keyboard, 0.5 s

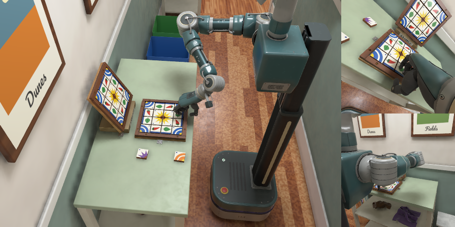R 65 1067 946, -4 100 -1, -100 -3 7, 19, tips 17 23 107, 17 71 108, 7 43 74, -10 41 63, -21 39 57. Base. Camera 1105, 0 74 67, 100 0 0

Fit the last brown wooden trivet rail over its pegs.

> r86 w1 z20 thumb -2 -7 6 index 0 8 8 ring 0 0 1 little -1 1 2
